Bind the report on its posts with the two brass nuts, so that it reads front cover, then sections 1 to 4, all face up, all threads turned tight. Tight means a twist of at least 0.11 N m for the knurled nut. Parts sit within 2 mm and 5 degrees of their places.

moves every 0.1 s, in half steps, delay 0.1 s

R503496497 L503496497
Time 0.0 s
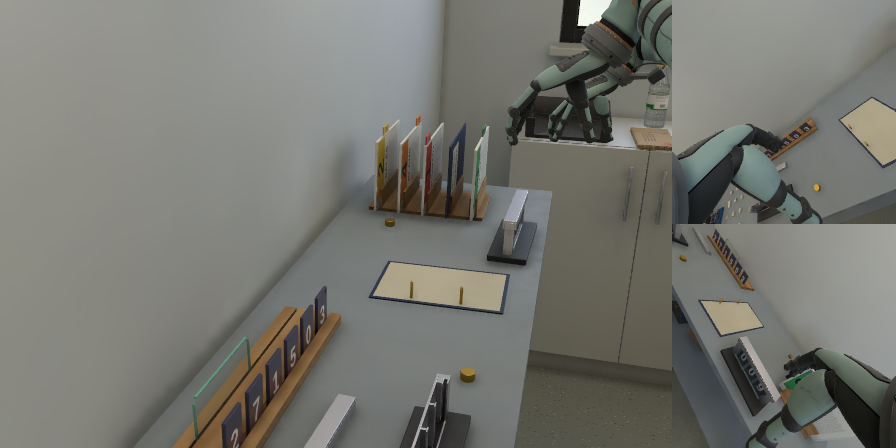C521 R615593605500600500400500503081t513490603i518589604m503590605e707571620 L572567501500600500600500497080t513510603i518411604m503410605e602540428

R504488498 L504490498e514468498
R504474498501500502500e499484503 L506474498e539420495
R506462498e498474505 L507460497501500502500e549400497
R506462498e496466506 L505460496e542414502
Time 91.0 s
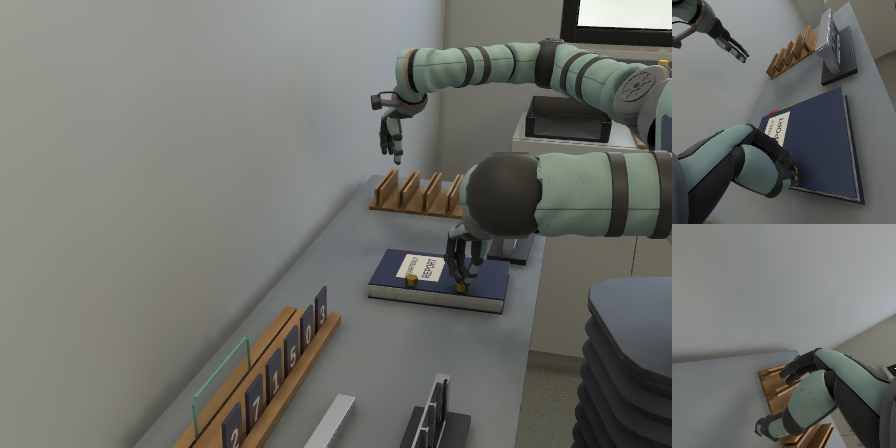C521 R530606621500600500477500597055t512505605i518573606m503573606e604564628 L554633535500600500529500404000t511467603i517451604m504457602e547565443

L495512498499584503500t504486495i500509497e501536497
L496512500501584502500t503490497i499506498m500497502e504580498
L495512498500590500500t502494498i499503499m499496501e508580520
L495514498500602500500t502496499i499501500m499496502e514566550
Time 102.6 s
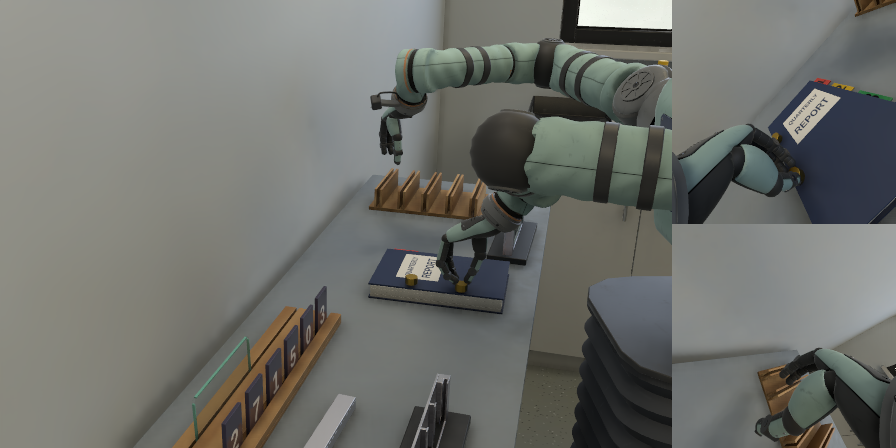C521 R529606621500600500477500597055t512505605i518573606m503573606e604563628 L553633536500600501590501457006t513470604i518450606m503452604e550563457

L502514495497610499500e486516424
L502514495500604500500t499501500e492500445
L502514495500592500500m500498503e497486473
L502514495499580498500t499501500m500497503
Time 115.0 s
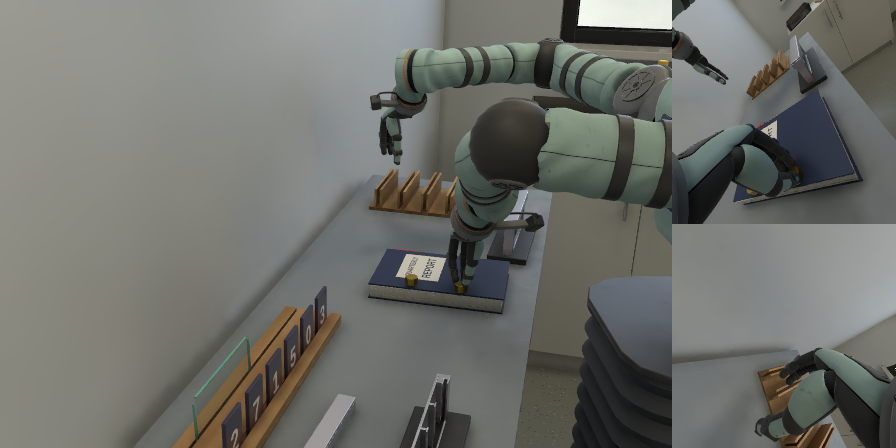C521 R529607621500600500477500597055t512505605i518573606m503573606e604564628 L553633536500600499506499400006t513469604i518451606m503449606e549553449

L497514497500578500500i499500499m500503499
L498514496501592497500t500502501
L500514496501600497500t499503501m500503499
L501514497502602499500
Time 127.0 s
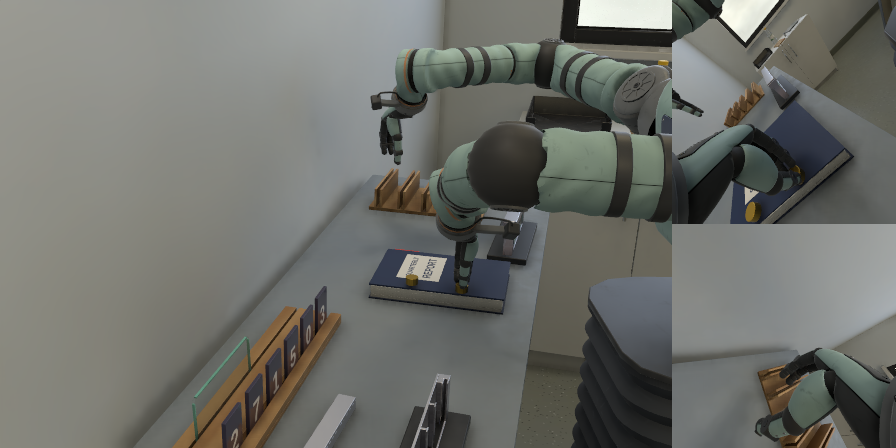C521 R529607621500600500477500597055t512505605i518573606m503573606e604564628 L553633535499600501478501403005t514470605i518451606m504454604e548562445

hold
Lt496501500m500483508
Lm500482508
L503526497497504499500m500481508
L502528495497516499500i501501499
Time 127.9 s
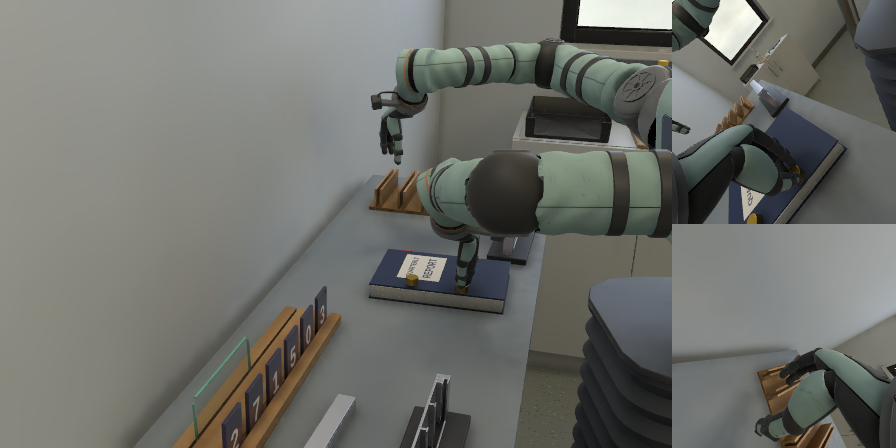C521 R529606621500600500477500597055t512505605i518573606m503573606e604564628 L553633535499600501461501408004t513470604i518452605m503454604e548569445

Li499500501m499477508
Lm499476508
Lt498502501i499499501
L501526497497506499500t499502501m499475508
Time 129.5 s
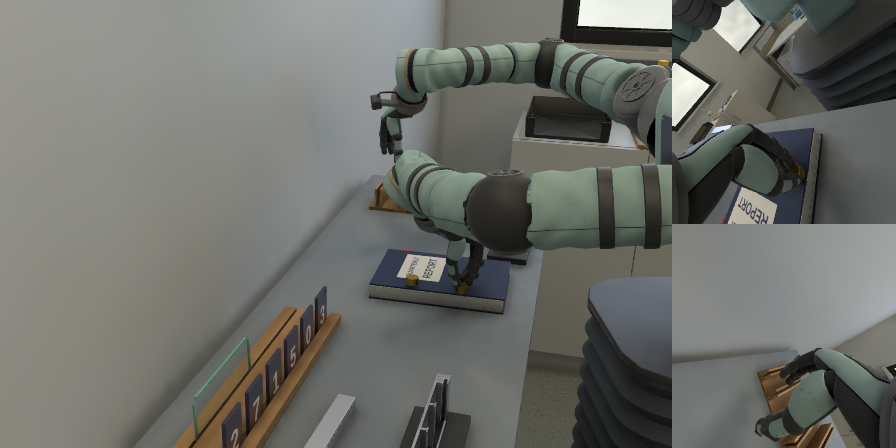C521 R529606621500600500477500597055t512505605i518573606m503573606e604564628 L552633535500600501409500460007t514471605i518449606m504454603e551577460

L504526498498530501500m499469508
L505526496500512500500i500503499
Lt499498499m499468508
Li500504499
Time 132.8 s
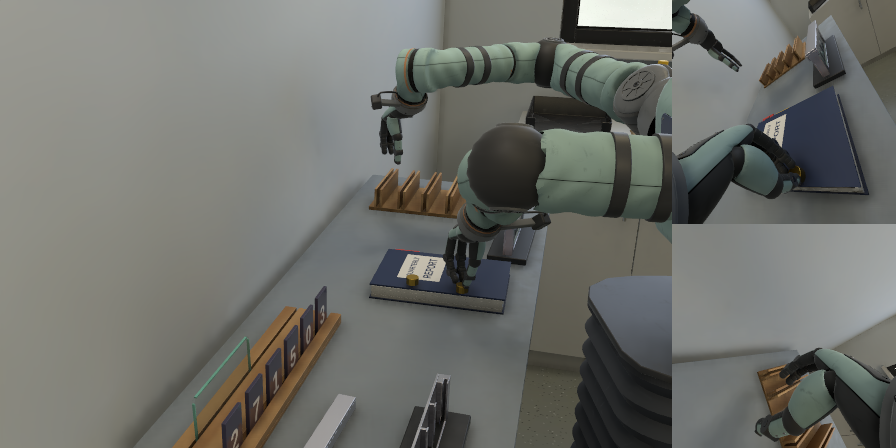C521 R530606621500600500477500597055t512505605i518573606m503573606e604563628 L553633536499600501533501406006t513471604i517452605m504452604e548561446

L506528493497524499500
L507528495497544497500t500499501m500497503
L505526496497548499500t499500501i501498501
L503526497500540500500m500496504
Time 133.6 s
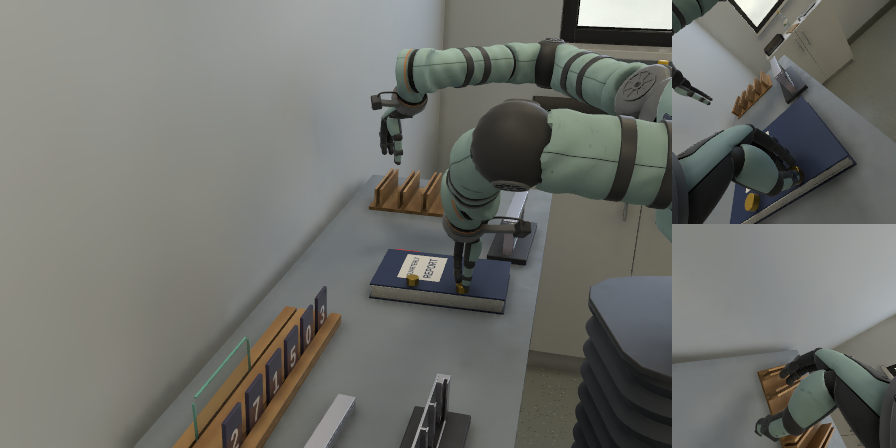C521 R529606621500600500477500597055t512505605i518573606m503573606e604564628 L553633535499600500494500400004t514469604i518449606m504454603e548555448

Lt497504501m500491505
Lt496504502m500491506
Li499502500m500490506
L501526497499514498500t495505502m500489506
L501526497499528498500i499502499m500488506
L499526498500526500500m500487506
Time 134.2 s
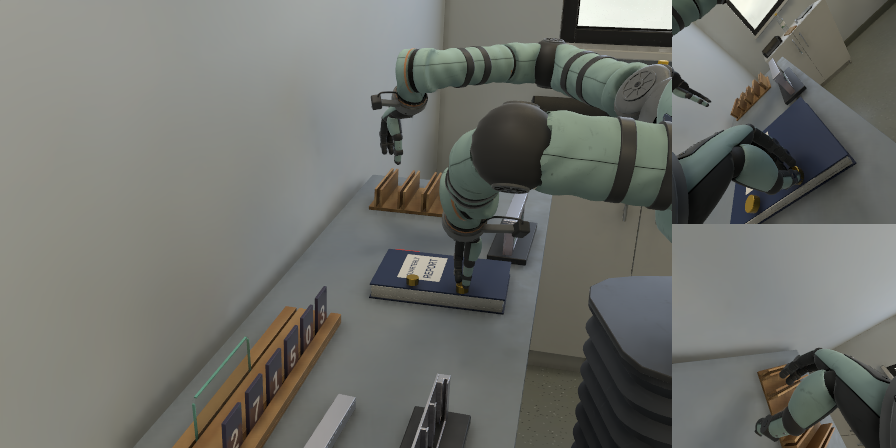C521 R530606621500600500477500597055t512505605i518573606m503573606e604564628 L554633535500600500487500401003t515469605i518451606m504454604e548559446

L499526498500518500500t494506501m499486506
Lm499485506
L501526497499504498500t493507500m499484506
Lt492507500
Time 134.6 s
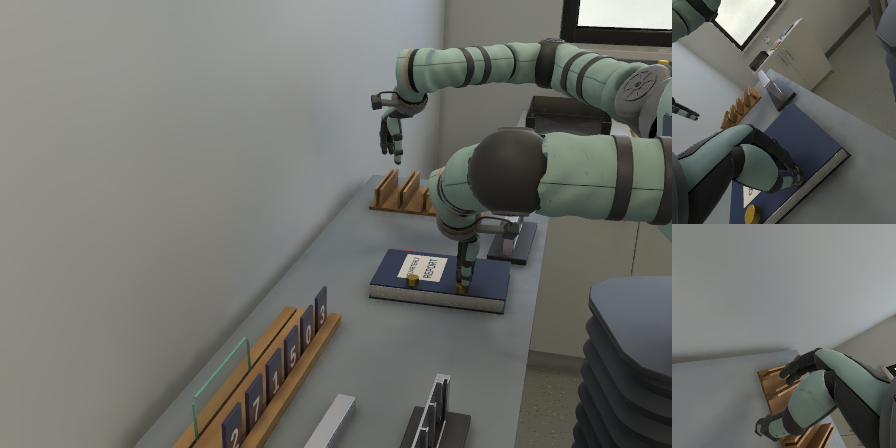C521 R530606621500600500477500597055t512505605i518573606m503573606e604564628 L554633535499600500477500403002t515468605i517452605m503455604e548562446

Lm500483507
L499526498500502500500t492507501i501499500m500482507
L498526496500512500500t491507501m500481507
L498526496500528500500m500480507
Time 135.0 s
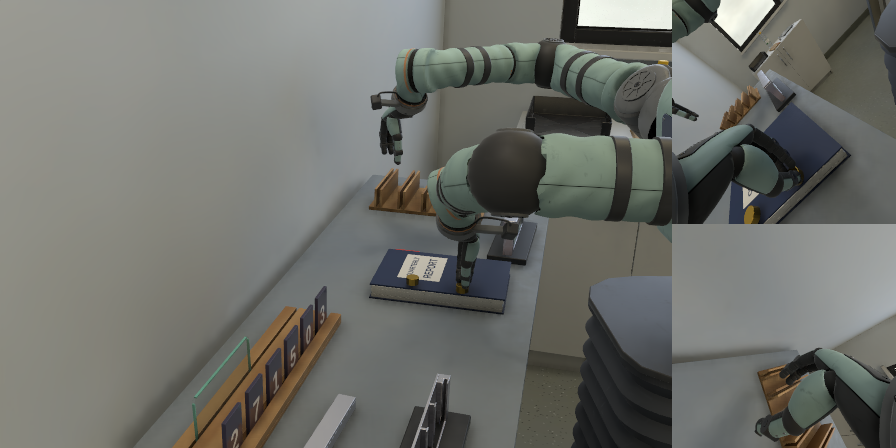C521 R530606621500600500477500597055t512505605i518573606m503573606e604564628 L554633535499600500475500403003t515469604i518452605m504455603e548564446

L499526498499528498500t491508501m500479507
L499524498499518498500t491508501m500478507
Lm499478508
Lt490509501i499500500m499477508
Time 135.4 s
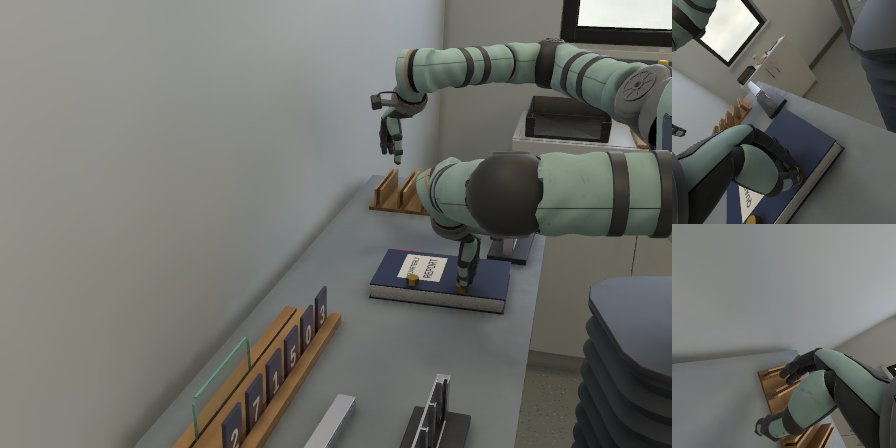C521 R529606621500600500477500597055t512505605i518573606m503573606e604564628 L553633535499600500460500408004t514469604i518451605m504454603e548568446

Lm499476508
hold
Rm500499500 Lt491512502i500498501m499472508
R499498487500488500500t500505500i500495500m500493500 L500516500499502498500t492519501i500491500m500465506
R501498467500470500500t500510500i500489500m500488500 L500506500t492527500i500484500m500457504
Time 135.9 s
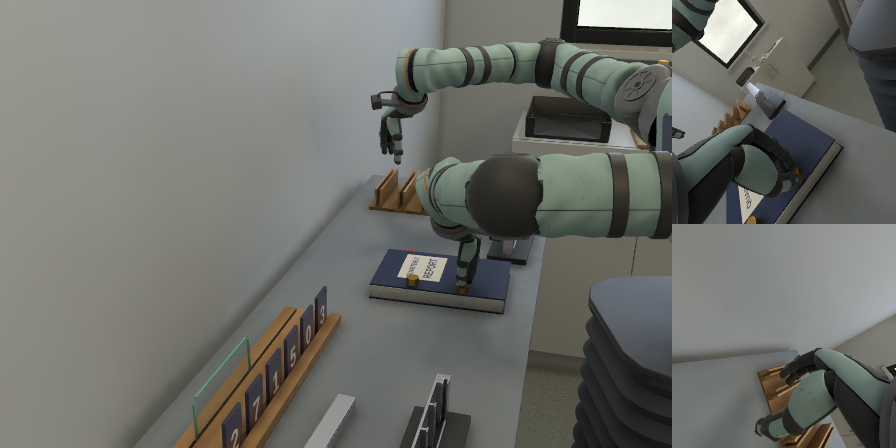C521 R529606620500600500473500596053t512506605i518572606m503571606e604564628 L553633535499600500460500408013t508476605i518448606m504453603e548568446

R504498438500446500500t500510500i500489500m500488500 L503494501t500522499i500478499m500450500
R507496408500424500500t500510500i500488500m500487500 L506484504t506512499i500483499m500447494
R511494391499414498500t500510500i500487500m500487500e516514506 L505468502t507503500i500491500m500498497
R512494382499410498500t500511500m500494500 L503460497i500498500m500519501e499474498
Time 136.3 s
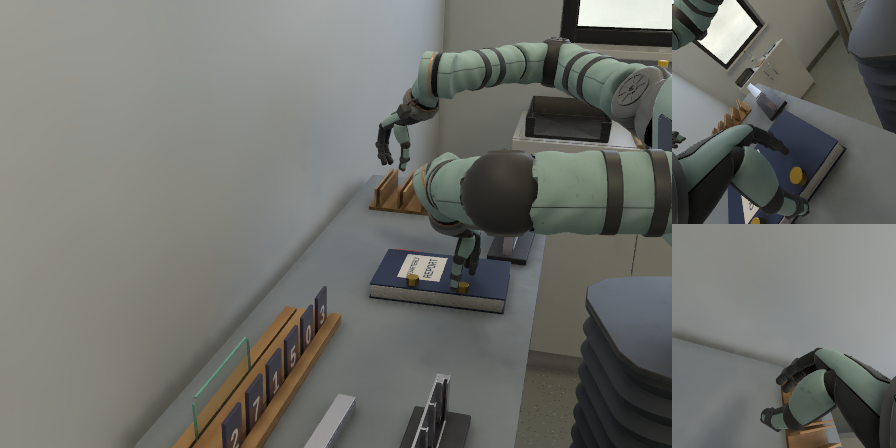C521 R530606602500600501428500570025t512518605i518557606m503555606e608564630 L553630536500600499459499409068t510496604i518427605m504403603e548566445

R511498381500410500500t500511499i500493499m500494499 L494454485m500523502
R510502383498410501500t500503499i500496499 L484450472500496500500t501499500m500513500
R508506388497408499500t500501500i500499500m500498500 L469454446500490500500m500505500
R507508393497408499500 L452456422500488500500
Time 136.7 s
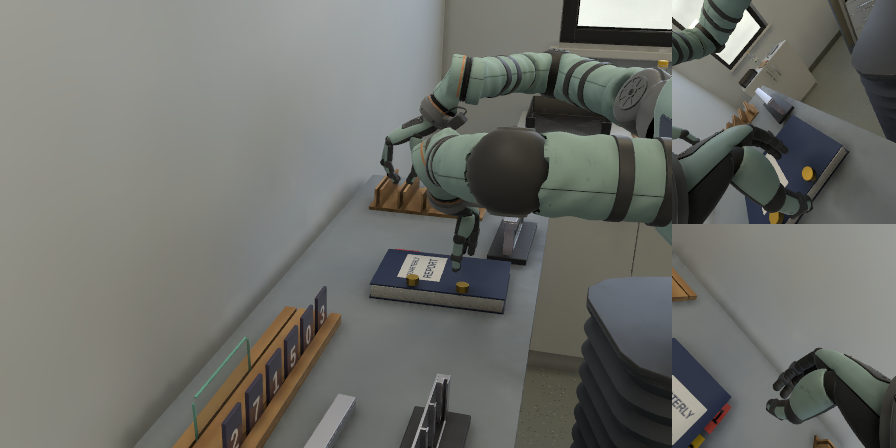C521 R532607577500600501400500507011t512526604i518550605m503550605e606571629 L549620529499600500463499407055t512495604i518427605m504426605e548559438

R508508399497410499500t501505499i500498499m500499499 L445464408500486500500
R506510406499410498500t500503500i500499500m500499500e460562478 L441472401497482499500e515482416
R506514415499410498500t500503499i500498499m500498499e455564471 L443478400497482499500e519484421
R506516426497410499500t500499500i500501500m500500501e454556467 L443482400498482501500e522494424
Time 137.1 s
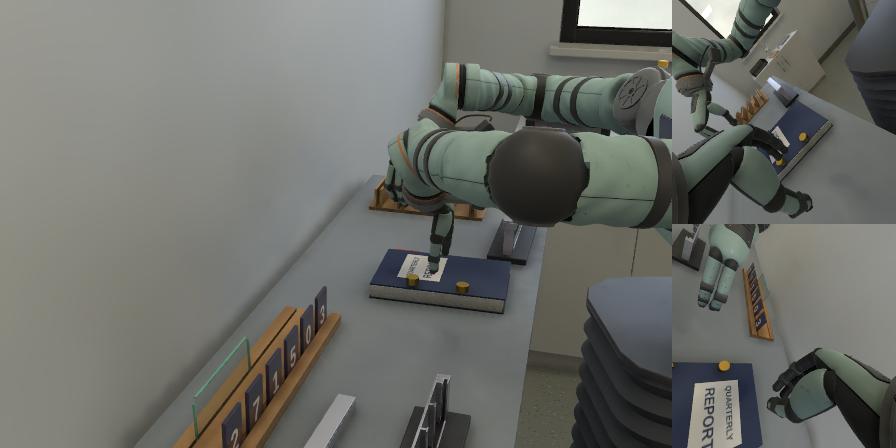C521 R533610557500600501419501442007t513529604i518549605m503549605e598583625 L536614508500600499475499403055t512495604i518427605m504427605e551555419

R506518437497410499500t500501500e452550464 L443486400500482500500e525498429
R504522446500408500500m500501500e447544457 L441486401500482500500
R504524457500408500500e448538454 L441484399498482501500
R505526465500410500500e447528451 L443484400500484500500
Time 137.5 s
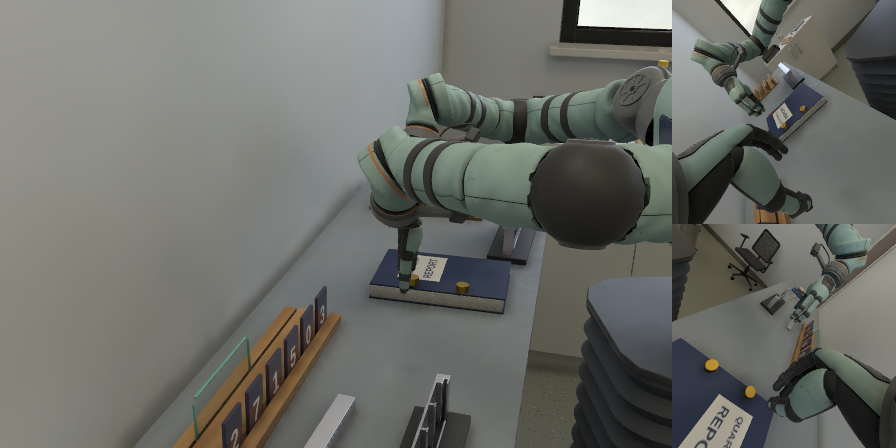C521 R534615545500600500475500403007t513530604i518550605m503549605e587592616 L522610486499600499489499401055t512495604i518427605m504427605e557554403

R504526474500410500500i500499500e446520449 L443484400500484500500
R503528481500410500500 L444482402500486500500
R502532488500412500500 L455484417500488500500
R501534493500412500500 L466488438500492500500
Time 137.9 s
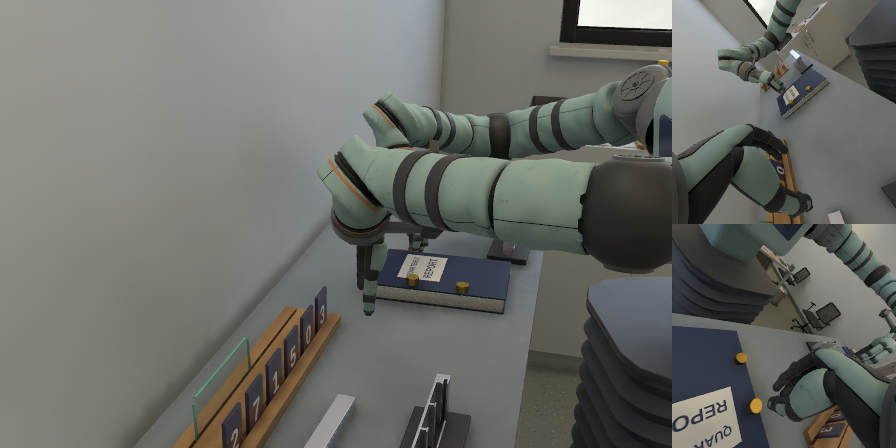C521 R534622541500600500543500410007t513530604i518549605m503549605e576595605 L510607465500600500500500400055t512495604i518427605m504427605e562555395

R501528497500428500500 L482490466500496500500
R503518501501454502500 L495496489
R503514503501478502500
R503516503
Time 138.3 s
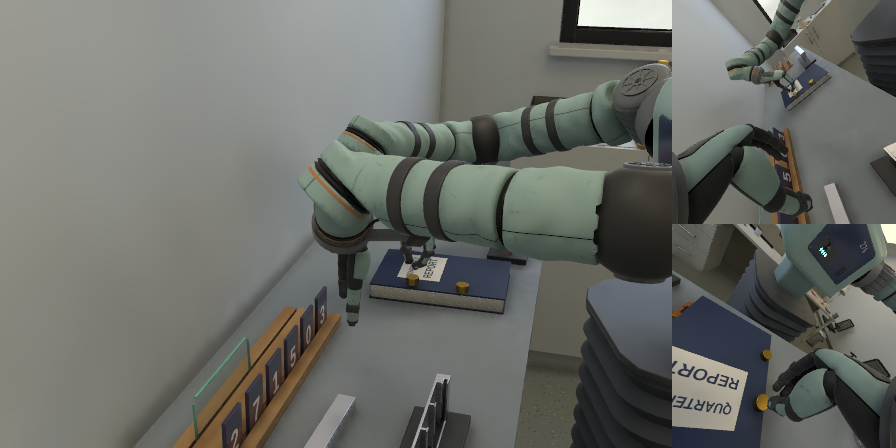C521 R534628540500600500574500433007t513530604i518549605m503549605e570594599 L507607460500600500501500400055t512495604i518427605m504427605e563555394

R503512501500498500500
hold
hold
hold
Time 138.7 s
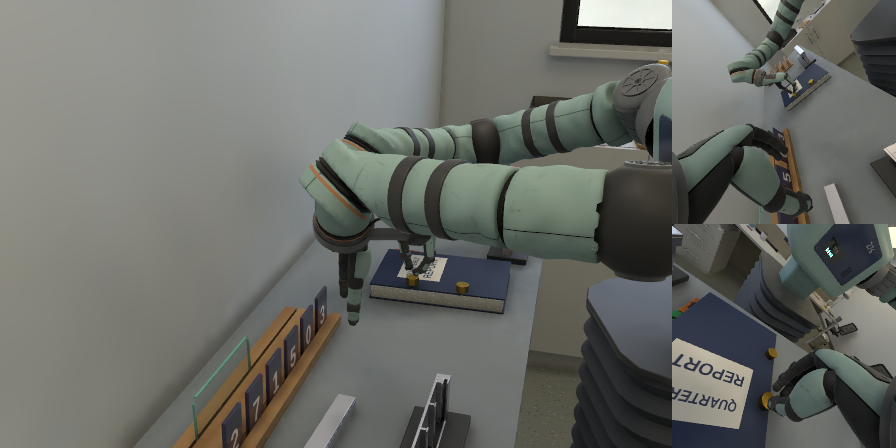C521 R534630540500600500575500434007t513530604i518549605m503549605e570595598 L507607460500600500501500400055t512495604i518427605m504427605e563555394

hold
R503498501
L503496503
R503498501
L503498501
hold
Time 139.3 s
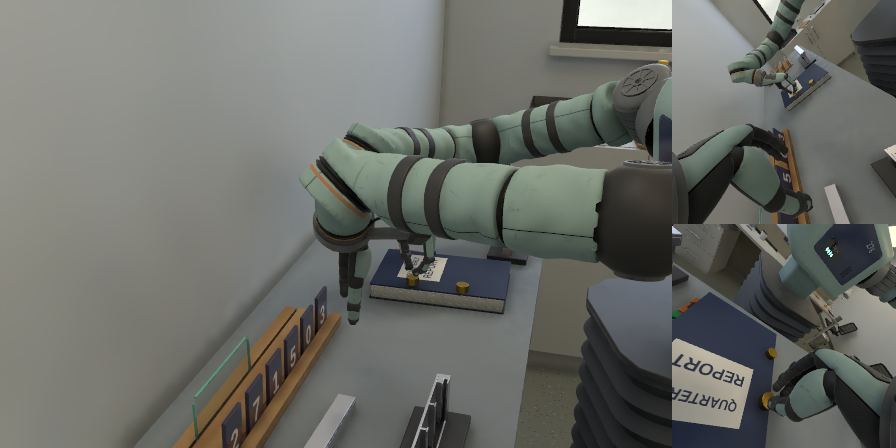C521 R534630540500600500575500434007t513530604i518549605m503549605e570595598 L507607461500600500501500400055t512495604i518427605m504427605e563555394

hold
R501512502
R500526504500506500500
R502522504501528502500
R503516503503552501500e534536518
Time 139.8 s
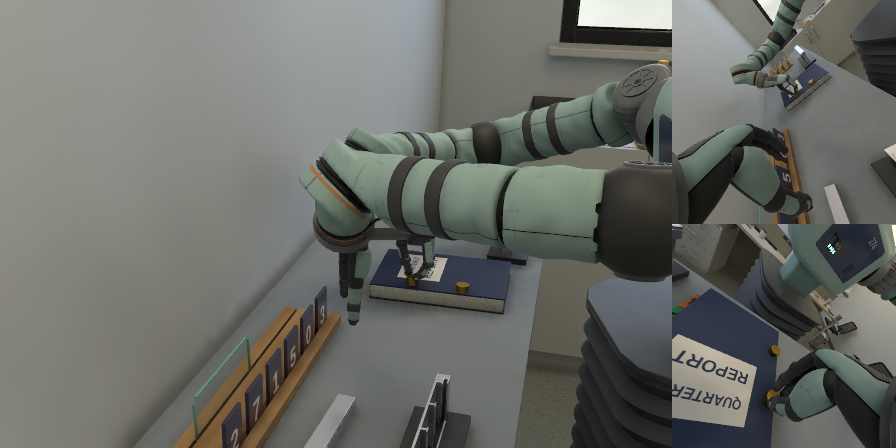C521 R534632541500600500572500430006t513530604i518549605m503550605e573598599 L508606461500600500501500400055t512495604i518427605m504427605e563555394

R503516501500574500500t501499501i500501501e548542526
R501516502499590498500t502504499i500499500m500498499e560540536
R501516502499596498500t502506498i500498499e565536536
R501516502500596500500t502506498e563532532
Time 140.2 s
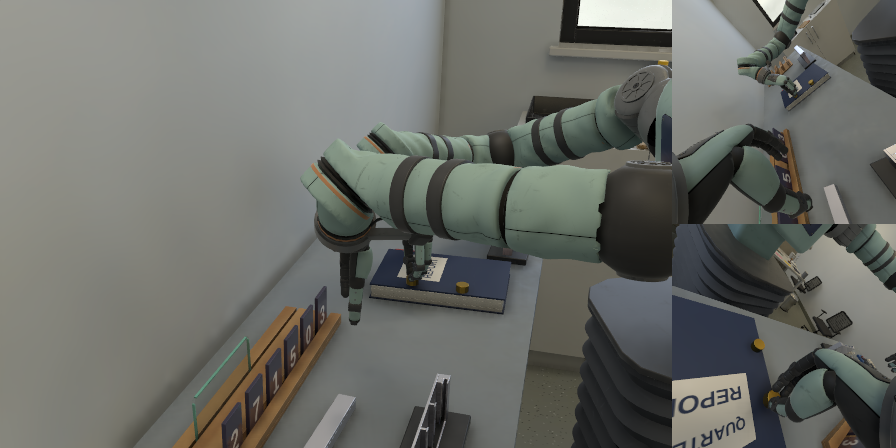C521 R534632540500600501520501402006t512530604i518548605m503550605e584604607 L508607461500600500501500400055t512495604i518427605m504427605e563555394

R501516502500596500500t502507498i500497499m500497499e559528527
R501516502498596501500t502508498i499496499e550524520
R501516502498596501500t502509498e540524512
R501516502500594500500t503510497i499495499m500497499e528526499
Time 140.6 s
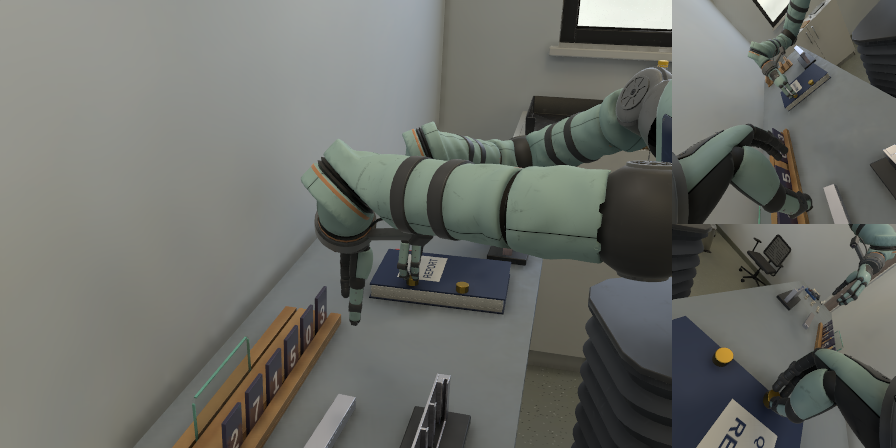C521 R534633540500600501449500414005t511531603i518548604m503549605e593608612 L508607461500600500501500400055t512495604i518427605m504427605e563556394

R501516502500594500500t503511496i500494498m501496498e514530486
R501516502498596501500t503512496i500493498e499534472
R503516501497596499500t502513495m501495498e487542458
R500500504500500500500t502514495i499493497
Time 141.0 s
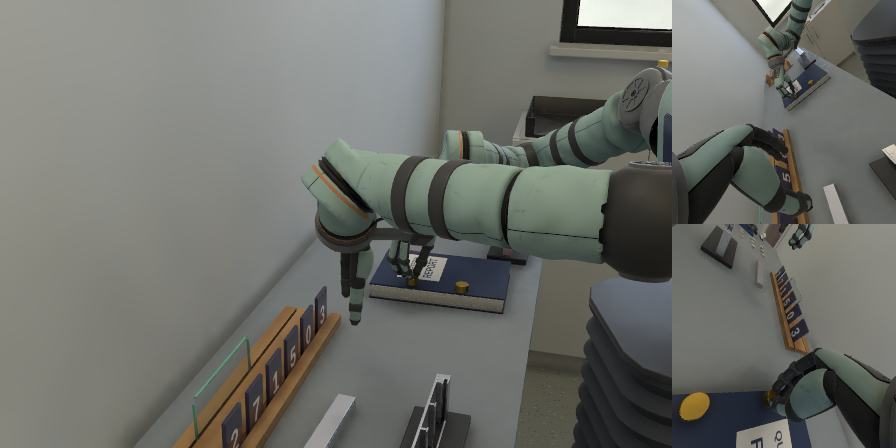C521 R533632541499600502415500448005t512531604i518547604m504549605e594610610 L508606460500600501501501400055t512495604i518427605m504427605e563555394

Rt503515495i499492497
Rt503516494i499491496m500494497
hold
Rt503518493i499490496
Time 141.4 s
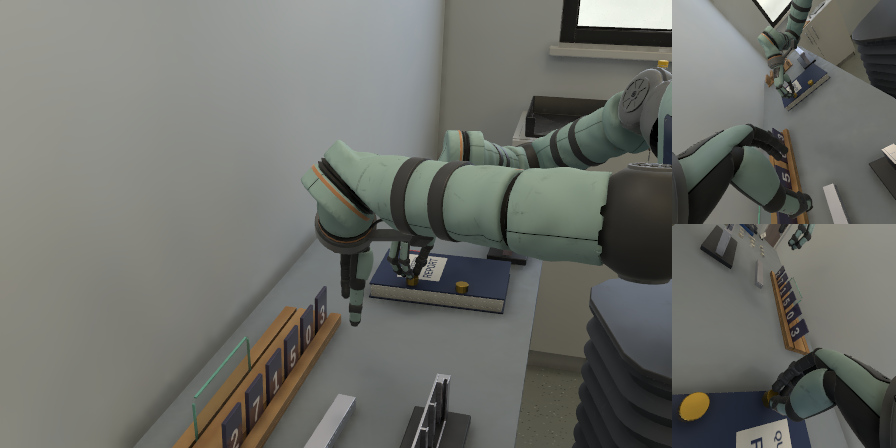C521 R533632541499600502415500448005t512531604i518548604m504549605e594610610 L508607460500600500501500400055t512495604i518427605m504427605e563556394

R500500504
Re494486507
Re494478511
Rt503515494i498492497m500495498e502508495
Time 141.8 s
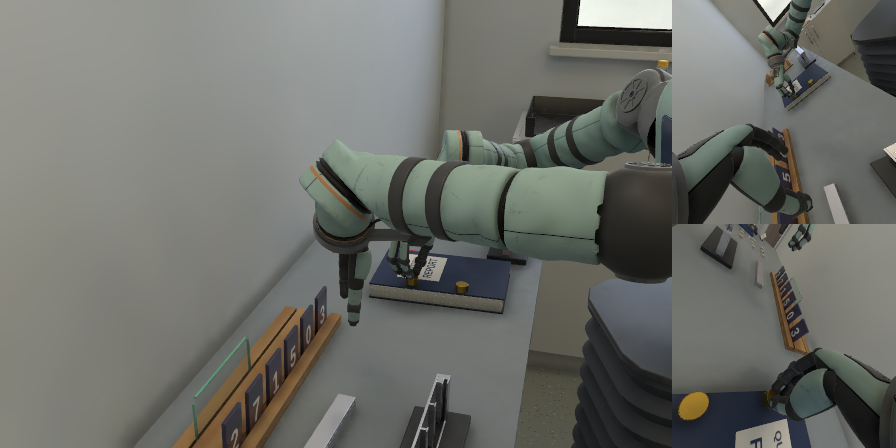C521 R533632541499600502415500448004t512531604i519547605m503549605e593607612 L507607461500600500501500400055t512495604i518427605m504427605e563555394

R503498501
Rt502514495i498493497m500496498
Rt501508497i499496498m501497499
R504496498497500499500t501505498i499497499m501499499
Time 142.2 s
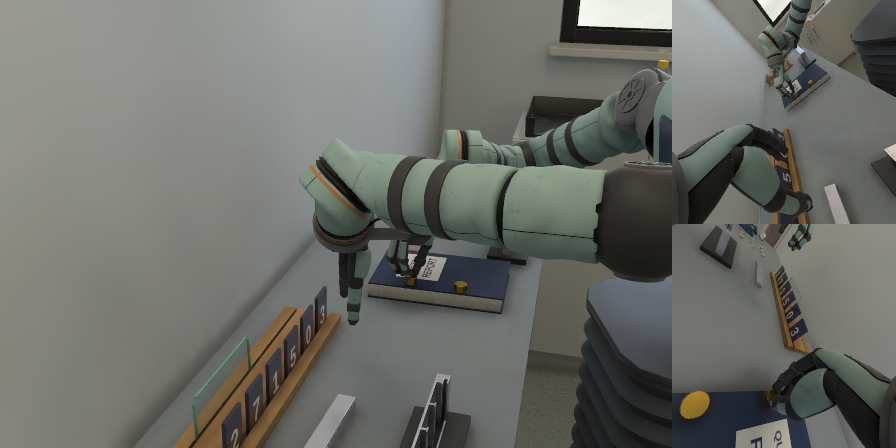C521 R533632541499600502415500448004t512531604i518548605m503549605e594609611 L507606461500600500501500400055t512495604i518427605m504427605e563555394

R506494498t501503499i500498500
R506496498497500499500t501502500i500499500m500499500
Rt501504499i500497499m500498499
Rt500496501i500501500m500499500
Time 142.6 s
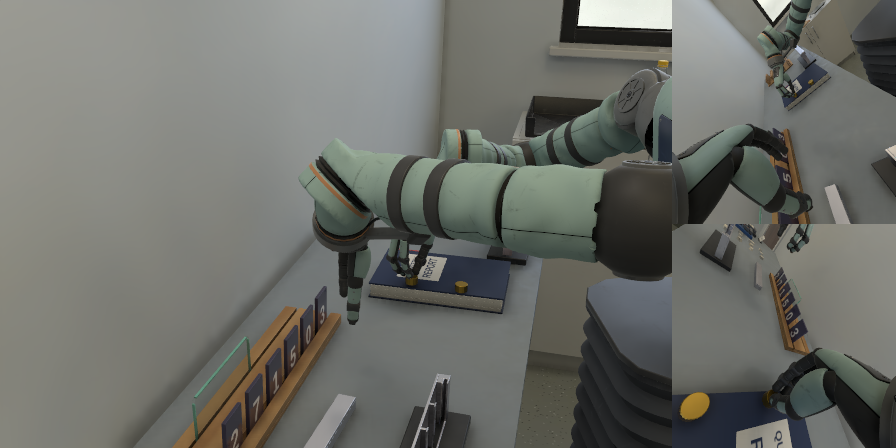C521 R533632541500600500415500448002t513534603i518547605m503550605e594609611 L507607461500600500501500400055t512495604i518427605m504427605e563555394

hold
R503498501500486500500
R503498503502444499500e499490507
R502498504502406499500
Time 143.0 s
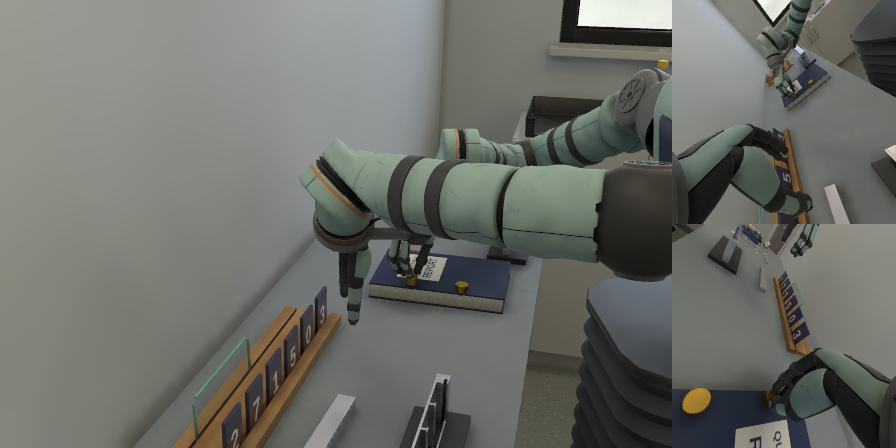C521 R534632541500600500427501432007t513530604i518549605m503550606e594608612 L508607461500600500501500400055t512495604i518427605m504427605e563555394

R502498504500392500500e474482494
R501498502498390501500i500499500
R503498501500390500500e440484466
R503498501500390500500i500498500
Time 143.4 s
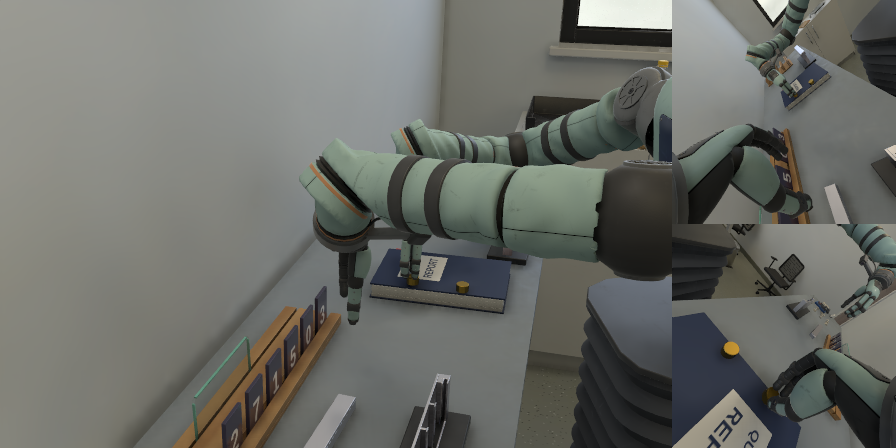C521 R533632542500600500501500400008t513530604i518551606m503550606e586604609 L507607461500600500501500400055t512495604i518427605m504427605e563555394

R503500501500388500500
R501504502500404500500
R501512502500448500500i500498499
R502518504503492501500
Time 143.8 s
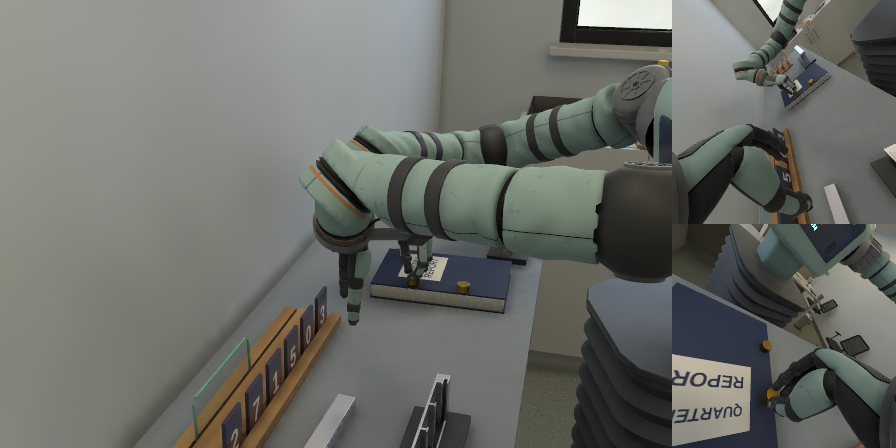C521 R533632541500600499562499422007t513529604i518549605m503549605e574598601 L508607461500600500501500400055t512495604i518427605m504427605e563555394

R502522506503530501500e521528504
R500522506503560501500e543538519
R500522506502586499500i499500501e559540532
R500522504502602499500e568538539
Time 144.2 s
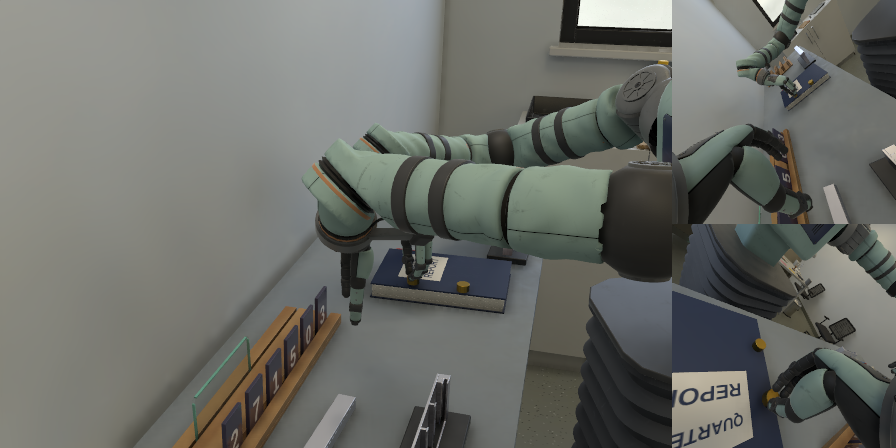C521 R534632541500600499526499403007t512529604i518548604m503549605e581603605 L508607460500600500501500400055t512495604i518427605m504427605e563555394

R500522504503608501500e569534536
R500522506501608502500t501502500i500502502e566530529
R500522506500608500500e555526518
R500522504500608500500t501503500i500503502e538528504
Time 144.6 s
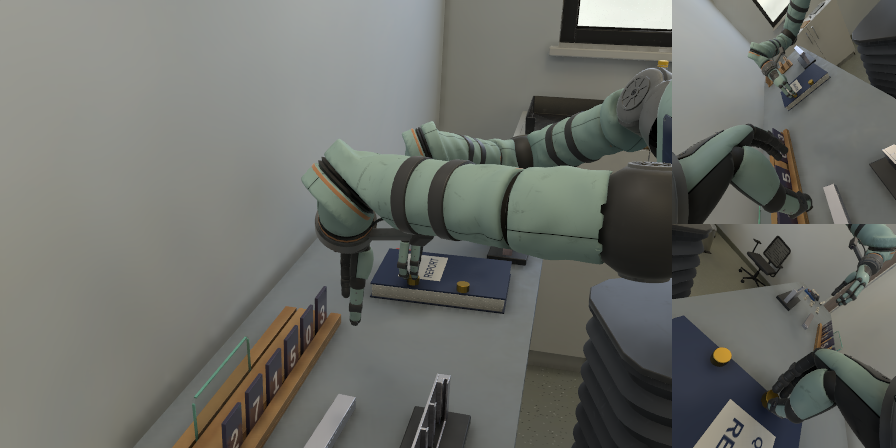C521 R533632541500600500448500415007t512528605i517546605m503549605e593607612 L508606460500600500501500400055t512495604i518427605m504427605e563556394

R502524504500608500500i500504502e521534489
R502524504498606501500t502504500i500505502e506542472
R502522504498608501500t502504500i501506502e490548454
R498500505500502500500t502504499i501506501
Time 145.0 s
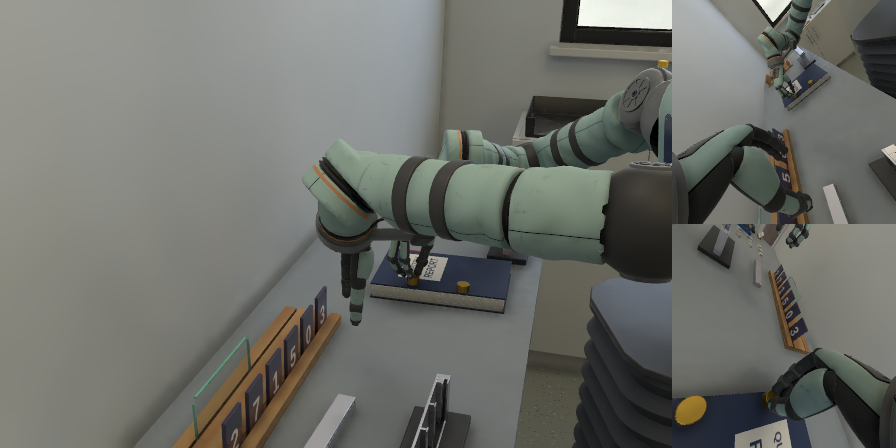C521 R533632541500600501414500449006t512529605i517546605m503549605e594610610 L508606460500600501501501400055t512495604i518427605m504427605e563555394

Ri501507501
Ri501507501
Ri500501500
R503500501498500501500t500503499i500497499
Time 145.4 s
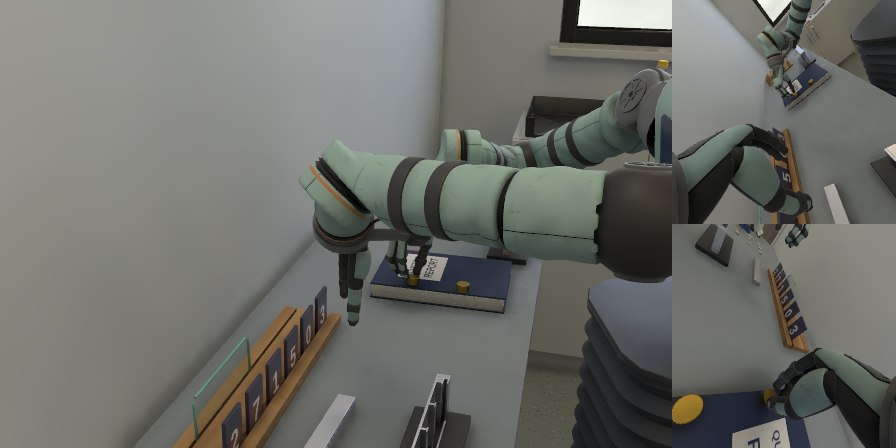C521 R533632541500600502414501450009t514529605i518553606m503549605e594609611 L508607461500600500501500400055t512495604i518427605m504427605e563555394

hold
R503498501t500503499
R504496500496500502500
hold
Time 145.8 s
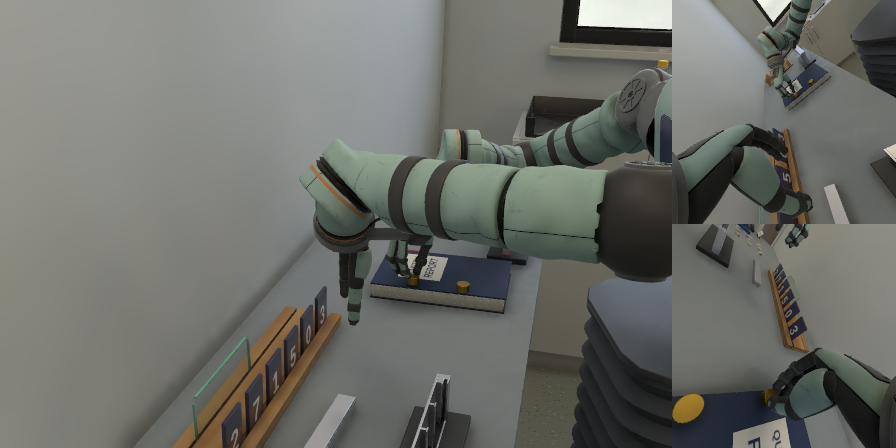C521 R533632541500600500414500449007t513530604i518550605m503549605e594609611 L507607461500600500501500400055t512495604i518427605m504427605e563555394

Rt500503499
hold
R503498501
R503498501498492501500
R507498501498458501500
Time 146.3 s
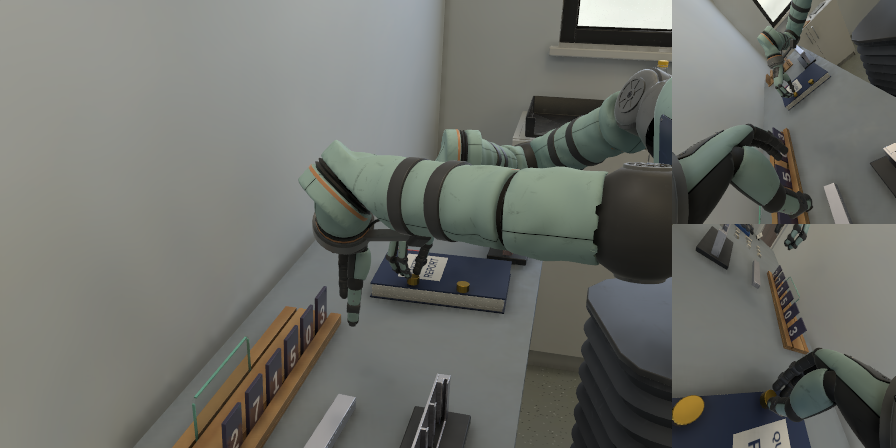C521 R533632541500600500414500448008t512529605i518549605m503549605e595609611 L507607460500600500501500400055t512495604i518427605m504427605e563555394

R508498503500424500500e498484510
R503498503500410500500t500501500
R501498502500408500500t500498501e472488490
R503498501500408500500
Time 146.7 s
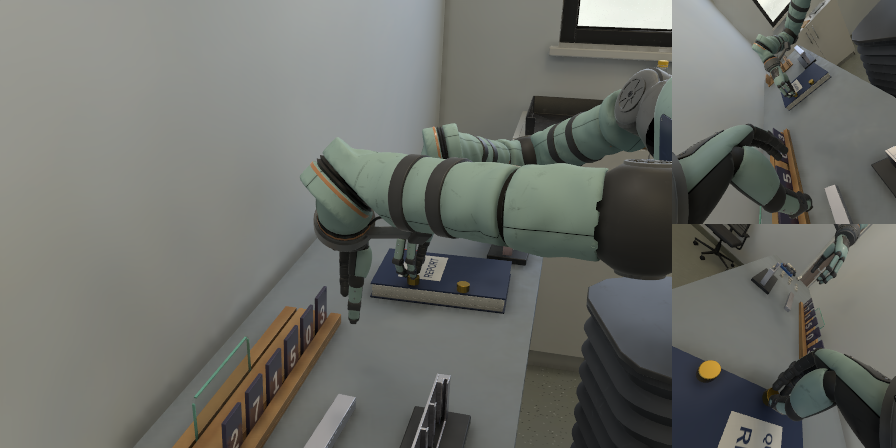C521 R534632542500600500455500410006t513532604i518550605m503550606e592606612 L507606461500600500501500400055t512495604i518427605m504427605e563555394

R504498500500408500500i499498500
R503498501501406502500t500499500e444484465
R503498501501406502500
R503502501500408500500
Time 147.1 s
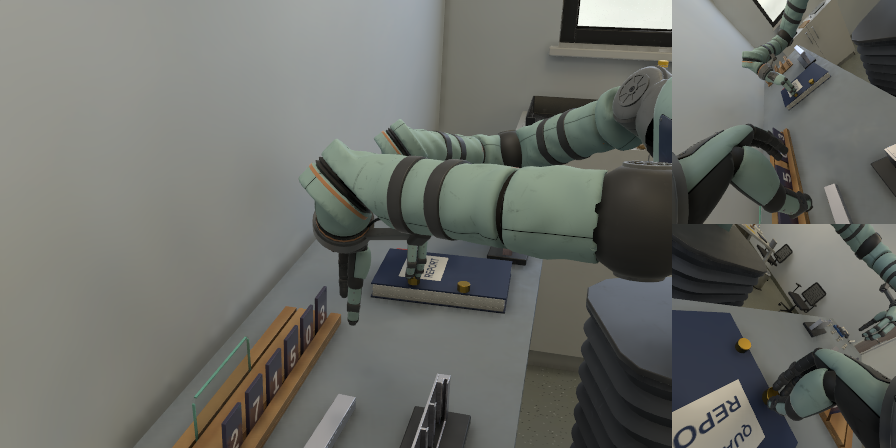C521 R534632542500600499526499403008t513530605i517550606m503550606e580601605 L507607461500600500501500400055t512495604i518427605m504427605e563555394

R501506502500418500500i500498499
R501512502501452502500
R501520502503492501500
R500522504503528501500
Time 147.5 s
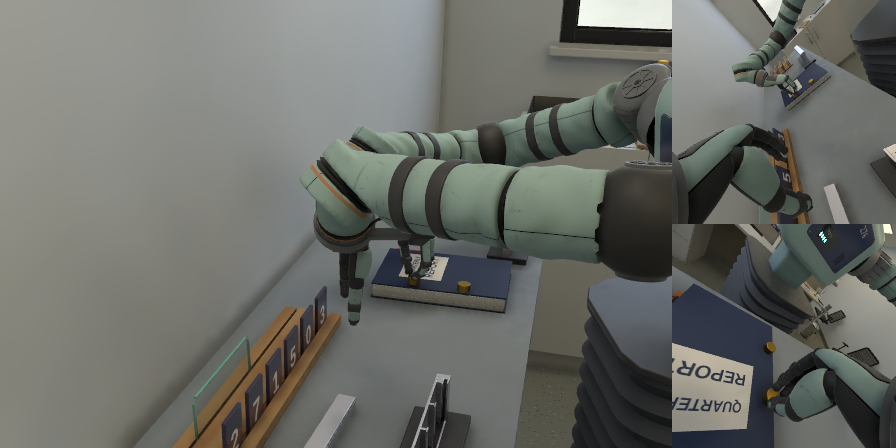C521 R534632541500600498567499426007t513529605i517548605m503549605e574598600 L508606460500600500501500400055t512495604i518427605m504427605e563555394

R500524506502558499500e541538520
R500524506502586499500e561546531
R500524504502604499500i501501501e573544539
R500524504500610500500t501502500i501501502e574538538
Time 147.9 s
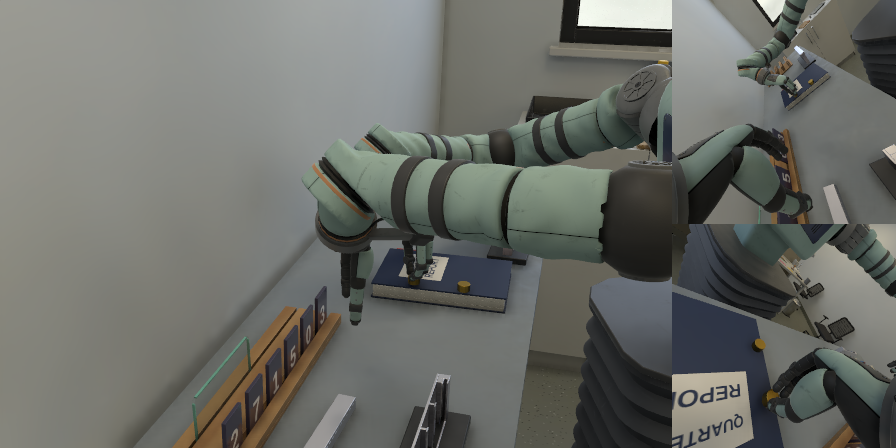C521 R534632541500600500524500403007t512528605i517547604m503549605e584604607 L508607460500600500501500400055t512495604i518427605m504427605e563555394

R500524506500612500500e570532532
R500524506500612500500i500503502e560530520 L499498503
R502524504500610500500t501503500i500504502e546532507
R502524504500610500500i500505502e529536492
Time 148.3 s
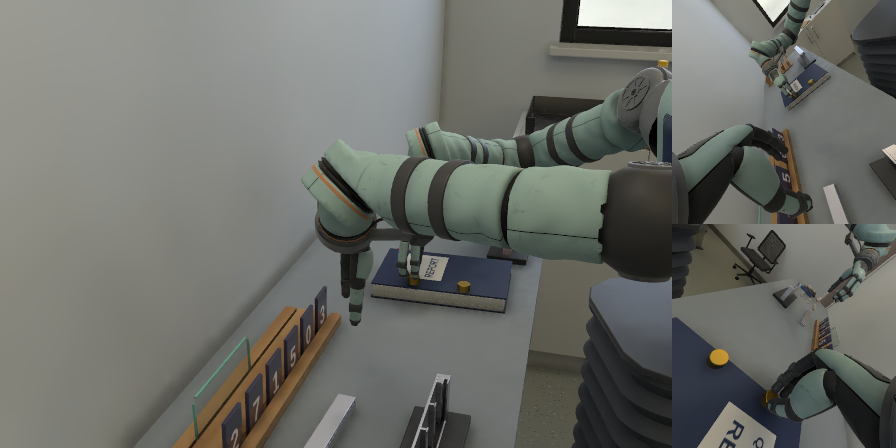C521 R534632541500600500443500418007t512528605i518546605m503549605e595608612 L508607460500600500501500400055t512495604i518427605m504427605e563556394

R502524504497610499500t502504499i500506502e511542474
R503524503497612499500t502504499e494550455
R498500505500502500500t502504499i500507502
hold
